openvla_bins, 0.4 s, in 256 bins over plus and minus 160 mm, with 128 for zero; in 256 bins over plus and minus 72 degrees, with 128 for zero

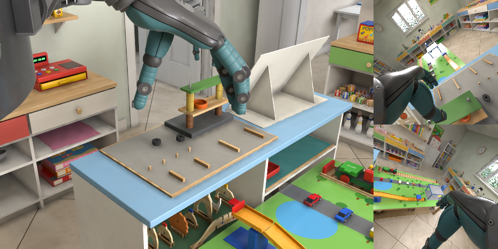R 1 -31 509, -1 90 44, 100 -3 7, 96, tips 15 -12 123, 21 106 124, 4 106 125, -13 107 122. L 65 -217 1384, 1 89 45, -73 -30 61, 65, tips 15 -7 125, 24 -86 126, 6 -87 126, -10 -40 66. Base. Camera 682, 1 -90 -44

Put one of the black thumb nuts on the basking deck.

128 128 128 128 128 128 255 128 128 128 128 128 128 128 128 128 128 128 128 124 187 89 128 103 117 171 128 128 128 128 128 128 128 128 128 128 128 128 128 128 128
